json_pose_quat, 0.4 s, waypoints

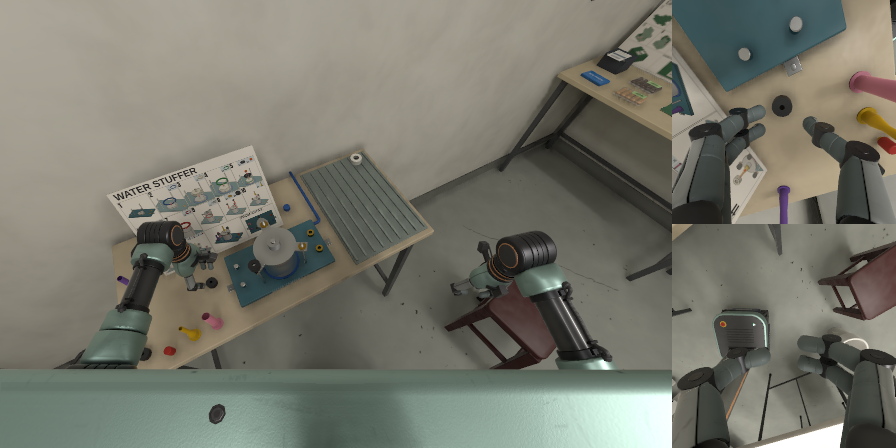R 351 -347 970, 1 0 -100, 7 -100 0, 26, tips 0 -22 130, 12 21 131, -12 21 131. L 431 396 885, 0 0 -100, -100 0 0, 41, tips 0 30 146, 12 -28 147, -12 -29 147. Base. Head 0 57. Camera 122 0 1654, 54 0 -84, 0 -100 0
{"right": {"position": [0.351, -0.347, 0.970], "rotation": [0.002, -0.999, -0.036, -0.004], "gripper": 0.026, "thumb": [0.000, -0.022, 0.130], "index": [0.012, 0.021, 0.131], "middle": [-0.012, 0.021, 0.131]}, "left": {"position": [0.431, 0.396, 0.885], "rotation": [0.000, -0.707, 0.707, 0.000], "gripper": 0.041, "thumb": [0.000, 0.030, 0.146], "index": [0.012, -0.028, 0.147], "middle": [-0.012, -0.029, 0.147]}, "base": [0.000, 0.000, 0.000], "head": [0.001, 1.001]}

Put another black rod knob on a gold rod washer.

{"right": {"thumb": [0.000, -0.023, 0.130]}, "left": {"position": [0.431, 0.405, 0.858], "rotation": [0.003, -0.758, 0.652, 0.000], "gripper": 0.042, "middle": [-0.012, -0.028, 0.147]}}
